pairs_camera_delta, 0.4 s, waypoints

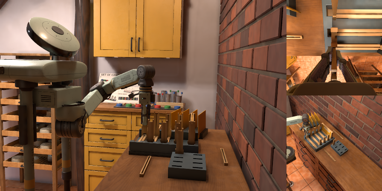R 9 129 1495, -2 99 12, -17 12 -98, 9. Base. Camera 411, 2 -99 -12

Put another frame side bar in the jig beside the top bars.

position x=+0 y=+10 z=+1 rotation rx=+0.0 ry=+0.0 rz=-0.1 grip=-9 | base forward=+0 left=+0 turn_left=+0.0
